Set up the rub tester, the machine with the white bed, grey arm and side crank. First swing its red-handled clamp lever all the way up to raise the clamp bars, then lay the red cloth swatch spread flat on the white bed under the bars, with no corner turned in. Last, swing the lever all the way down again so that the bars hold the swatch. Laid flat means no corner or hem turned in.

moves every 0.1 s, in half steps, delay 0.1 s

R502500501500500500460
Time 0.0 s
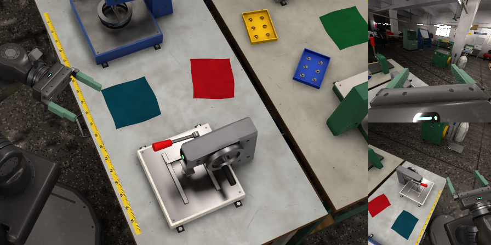C563 R449803422588507452455477414110e339786384

R507514501509500502500
R514536502523502507500
R524566500543506511500
R530590499560508513500
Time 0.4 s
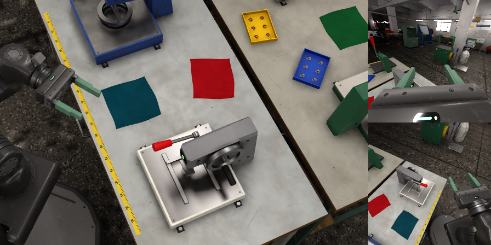C563 R451808422587515453455486412070e339785385

R530606502575514515500
R524612503583522514500
R517610507586528514500
R512602511586534511500
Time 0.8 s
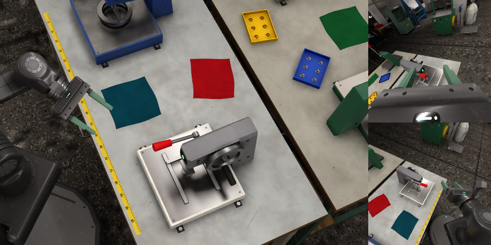C563 R457831422578548460443529423070e340782393

R507592514584540510500
R502584515583544509500
R501574517580548509500
R501566517577552509500
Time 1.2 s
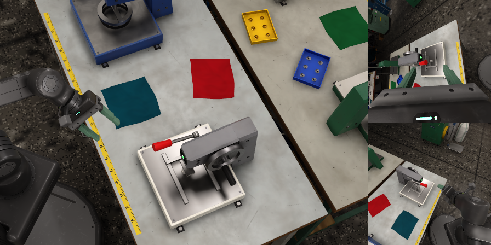C563 R458848424566571475426557465070e342780401

R501558517576556508500
R500550516573558508500
R500544516570560508500
R501538514569562510500
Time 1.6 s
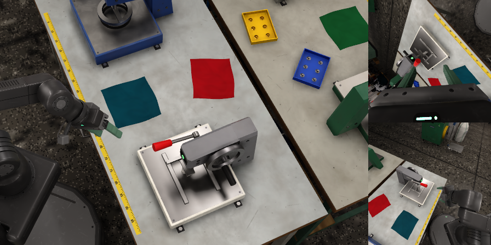C563 R459861428555583494422554530070e345778407

R501534511566566513500
R502528510565566511500
R503524508563568513500
R503522505562568514500
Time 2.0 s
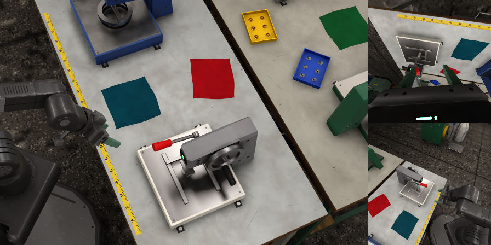C563 R459868430551585511447520583070e348777412

R506518505561568516500
R506514502561568516500
R507512501559570517500
R507510501559570517500
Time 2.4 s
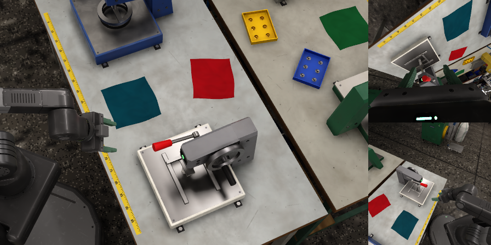C563 R461873431551582526502469595070e351776416

R508508499561568519500
R510506498561568519500
R514504496561568522500
R514504496561566522500
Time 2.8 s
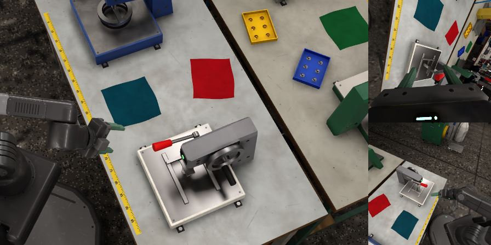C563 R463874430556576534551437558070e354776418

R518502495561566522500
R521502494564564521500
R525500496565564520500
R529500494565564520500
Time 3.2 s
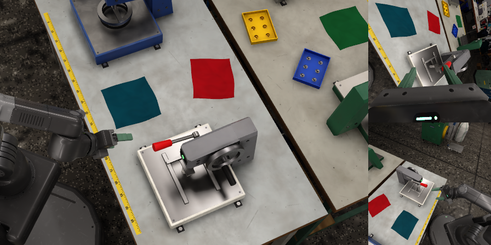C563 R467875429562568539575434495070e359775420

R534502492567562521500
R542502489568560520500
R547502486568558517500
R549502484565556514500
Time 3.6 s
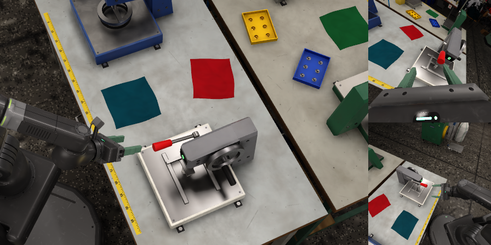C563 R475875427571558540566464434070e367775420

R543504484556548512500
R533502489543536509500
R521500494526520504500
R507500498510508501500
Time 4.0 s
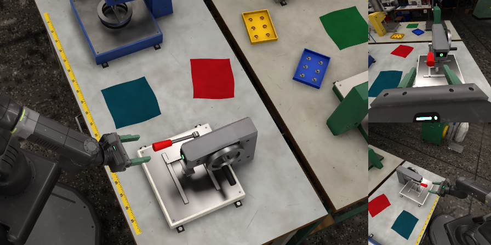C563 R484876424579549536542498409070e377775418

hold
hold
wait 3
R497498503
hold
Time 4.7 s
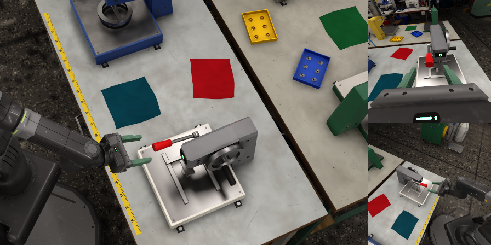C563 R484876423580549536541500409070e379775418

hold
hold
R509508508500500500480
R522518514
R532526518
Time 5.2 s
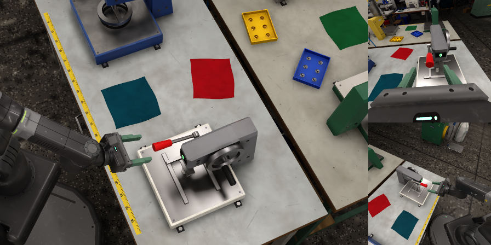C563 R485876424580549536541500409070e380775418

R537526519
R534522519
R531520516
R526516512
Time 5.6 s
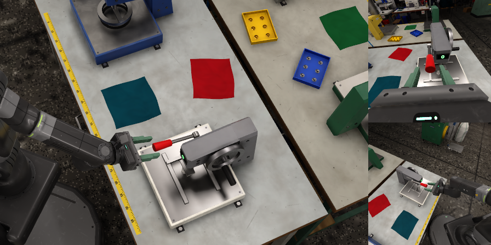C563 R492881427580549536541500409050e391776416

R522514511
R512508508
hold
hold
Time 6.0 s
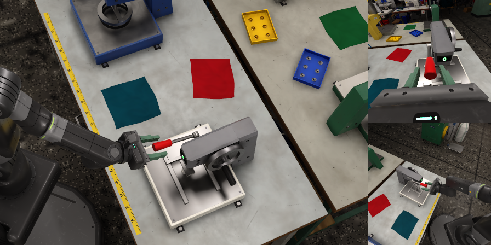C563 R497885430580549536541500409050e398778415

R497498500500500500460
R499498502500500500460
R499498502500500500460
hold
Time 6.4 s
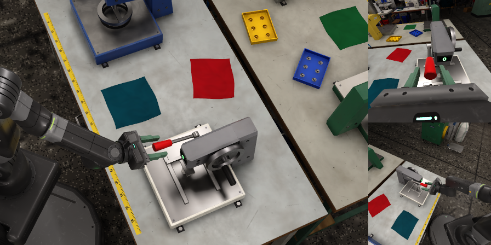C563 R497885430580549536541500409050e398778415

R499498502500500500464
hold
R498496506
R502478507
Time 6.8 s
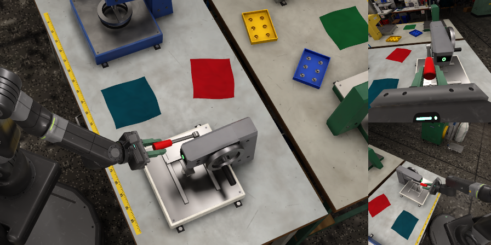C563 R498885430580549536541500409027e398778415

R508458509499500502500
R519436514497500503500
R531424519497500503500
R543424524497500503500
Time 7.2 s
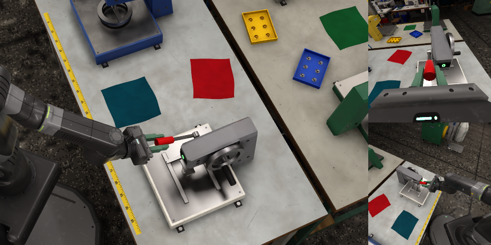C563 R500876431578551535541500409027e392777418

R552430529497500503500
R560436534497500503500
R565446535496500505500
R566458537498500506500
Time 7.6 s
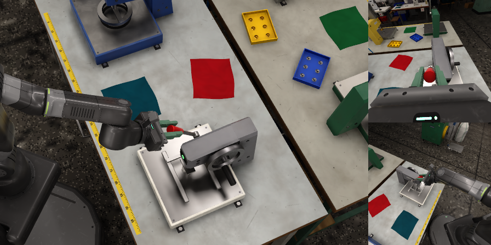C563 R509864435577554534541500409027e389776421

R566468537
R557480532499500502500
R547488528499500502500
R536496523499500502500
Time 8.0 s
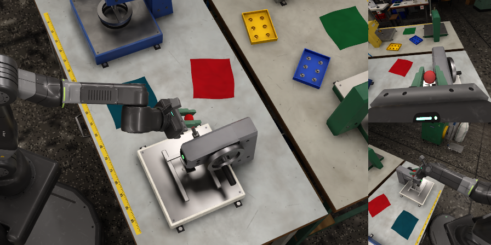C563 R523857441575557533541500409027e397778424

R527498518
R521500516499500502500
R518500516
R511502512
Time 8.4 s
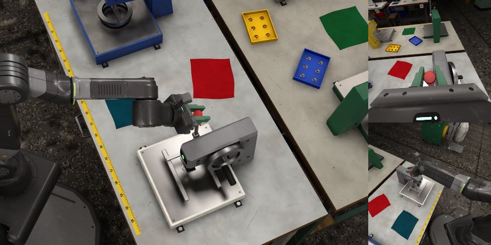C563 R530856444574559533540500409027e402779425

hold
hold
R500500503
hold
hold
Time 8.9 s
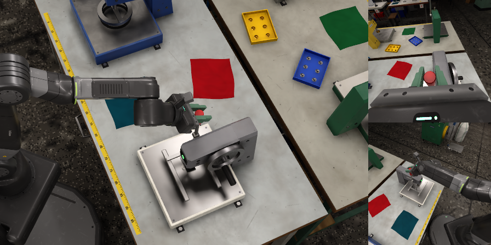C563 R531856444574559533540500409027e403780426

R499500504
R499498502
hold
hold
hold
R497498500
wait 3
R497498500500500500533
hold
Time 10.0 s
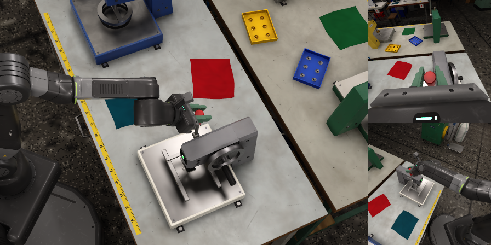C563 R531856444574559533540500409027e403780425

hold
hold
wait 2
R497498500
R486488498
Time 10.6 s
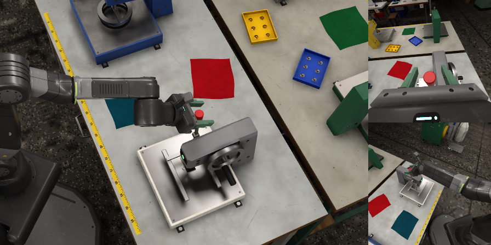C563 R531856444574559533540500409060e403780425

R470476495
R448462489503500497500
R433456492505502494500
R432476517512504489500
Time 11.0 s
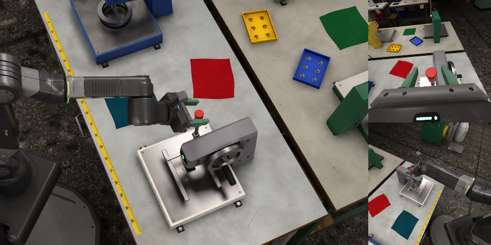C563 R527853444574559533540500409060e396778424

R443504553519504485500
R461532578520506486500
R474548587518508489500
R486558589515510492500
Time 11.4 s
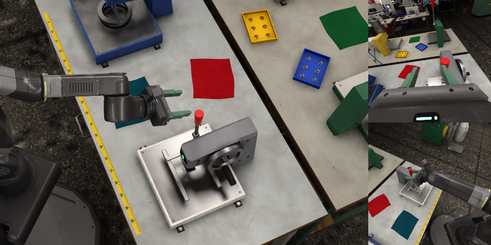C563 R513851452581547536537507408060e385776424

R496562584511514494465
R503560572507516495500
R508554558504514498500
R510550549503516500500
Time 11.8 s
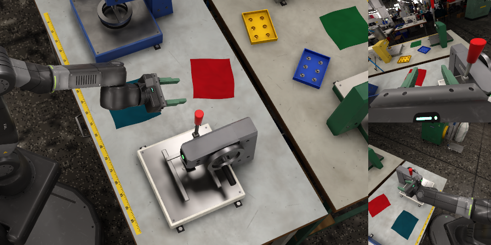C563 R512864469586540531528513405060e394778431

R516558554500520500500
R522570559499526502500
R528578562496530502500
R528578559495532503500
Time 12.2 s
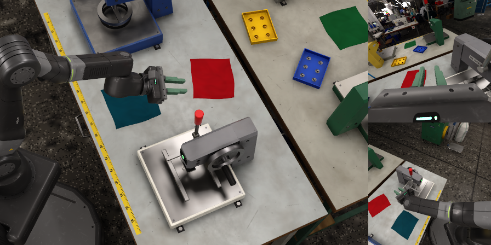C563 R516877481590540518514514402025e407783442

R528578556495534503500
R528576553495536503500
R525574551495536503500
R522570548496536505500
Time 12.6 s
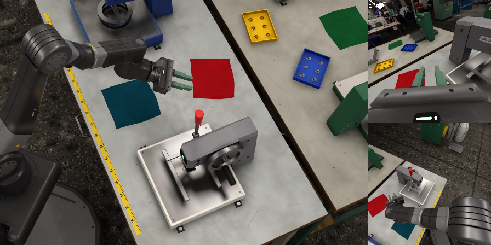C563 R523894493590542493488509401025e422796460

R520568547498536506500
R520566547499534507500
R521566543499534510500
R518566537501534511500
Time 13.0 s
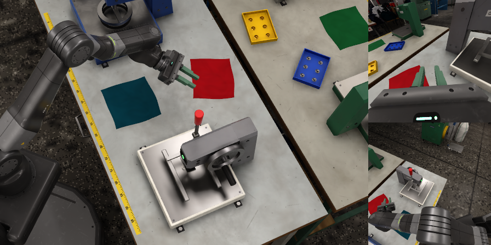C563 R528910503583546469462506408025e433814475

R512570529504532514500
R508570521504530514500
R506568511502524513500
R503564503502518510500
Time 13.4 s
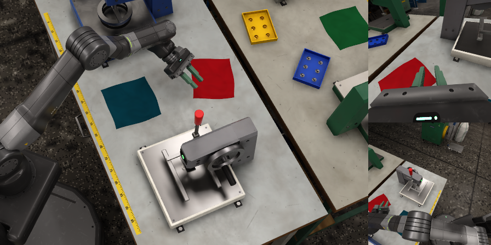C563 R531925510568554450440502420025e442833484

R503556497
R504546495
R501528496
hold
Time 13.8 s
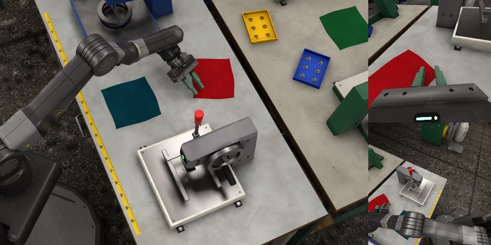C563 R532938510561557445434500425025e446845487

hold
hold
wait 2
R498496496
hold
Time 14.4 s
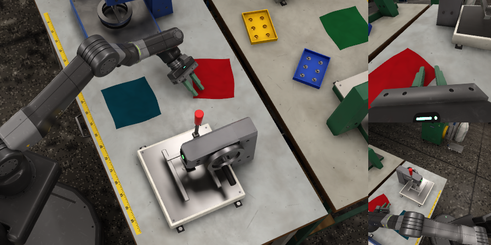C563 R533939510562557446434500425025e447846487

hold
hold
R497500500
R497504500
R496508502
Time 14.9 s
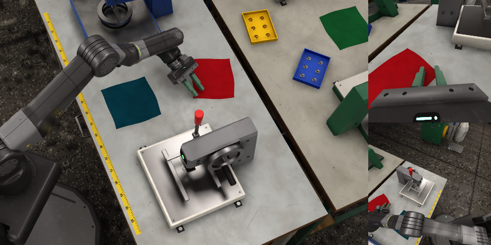C563 R533939510562557446434500425025e447846487

R497508503
R499508502
R498508499
R498512499
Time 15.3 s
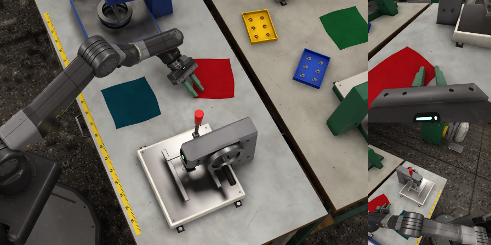C563 R533941510562557446434500425025e447847488

R498498499
hold
hold
hold
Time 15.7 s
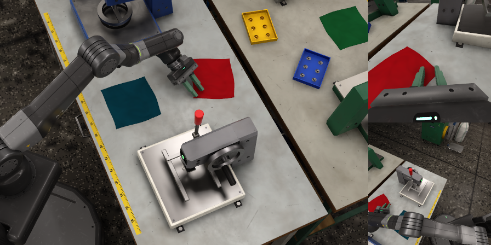C563 R533941510562557446434500425025e447848488

hold
hold
R498500499
R498502499500500500493
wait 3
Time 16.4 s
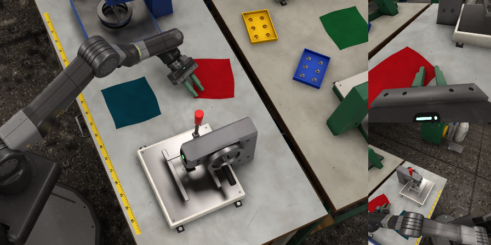C563 R533941510562557446434500425025e447848488

hold
hold
R496502499502498501493
hold
R498502499500500500494
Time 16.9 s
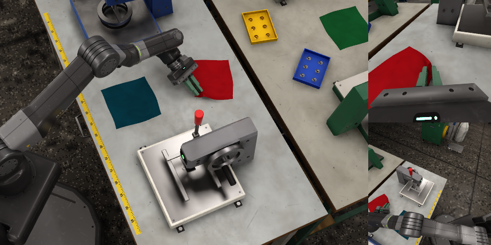C563 R533941510562557446434500425011e447847488

R498502499500500500494
hold
hold
hold
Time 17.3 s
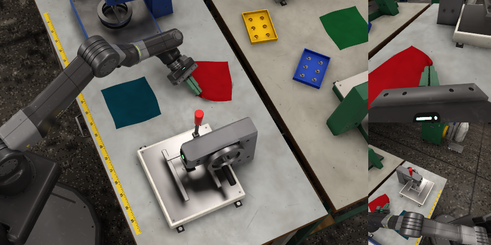C563 R532941510562557446435500424002e447847488

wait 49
R498482493
R499464483
R504452469501494498500
R508456454501490498500
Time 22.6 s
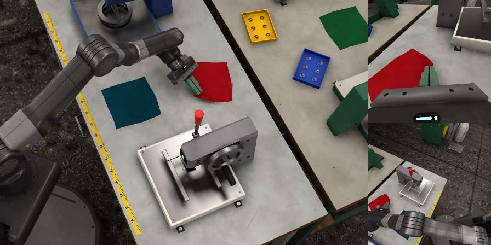C563 R533936508562557446435500424002e447844486

R510458443500486500500
R513462437500482500500
R515466431500478500500
R517474429500474500500
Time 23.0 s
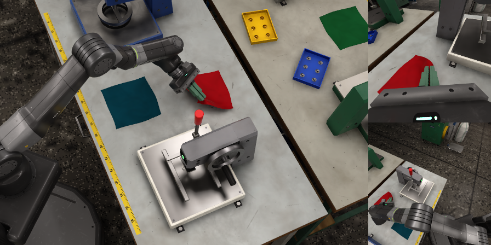C563 R536928496568557455444500417002e446831478

R517484429500470500500
R517490429500468500500
R515492428500466500500
R512494428500466500500
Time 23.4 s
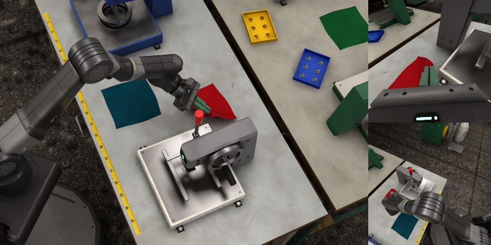C563 R540925481577557471464500407002e445819465

R505496430500470500500
R496498435500476500500
R470502447500490500500
R444508461500506500500
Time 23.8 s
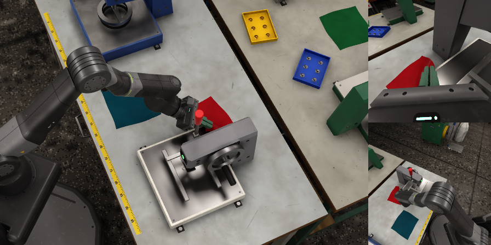C563 R541925468581557486483500401002e445813454

R429510475500516500500
R426510478500520500500
R425506474500518500500
R421502468500514500500
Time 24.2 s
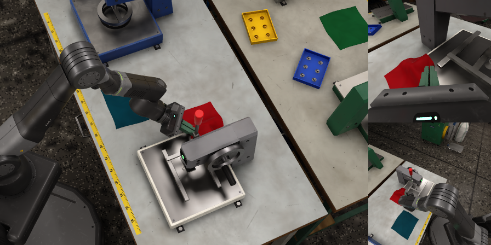C563 R526928461579558479474500404002e442809455

R418502463500510503500
R417502461500510503500
R417500461500510503500
R418500463500508503500
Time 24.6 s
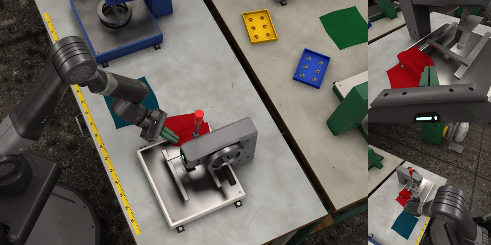C563 R509928453576559473466500406002e436805456

R418500460500508503500
R426500454500510500500
R459500443500508500500
R494500434500504503500
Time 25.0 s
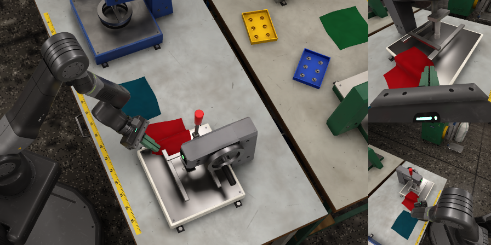C563 R494928446574560469461500408002e431801456

R521500428
R532500430
R535502430
R535502427500502500500
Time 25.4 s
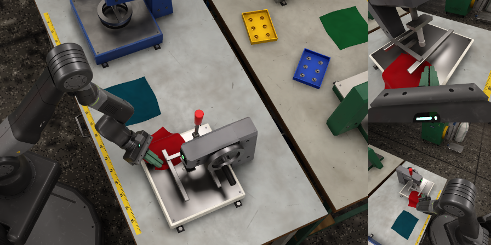C563 R498929430573561468460500408002e435800448

R533502426
R532502424500500500500
R529502424
R531502426500500500500
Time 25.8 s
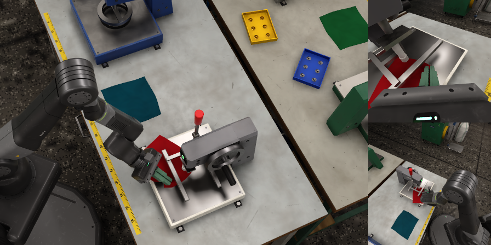C563 R505930414572561468460500409002e440802437

R527500436
R521500449
R510504474500500500500
R502506491500500500511
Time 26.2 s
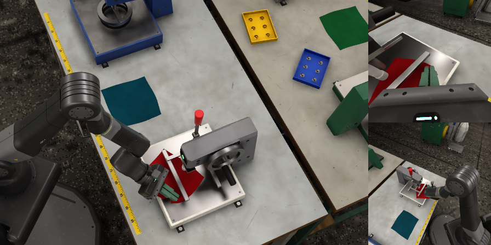C563 R511930401572561468460500409002e443803428

R495504496
R494500492500500500521
R494500489
R494500489500500500511
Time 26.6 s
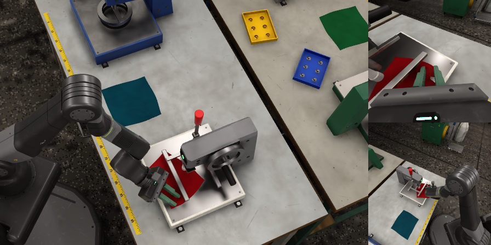C563 R510931400572562468460500408023e444804427

R494500489
R492500491
hold
hold
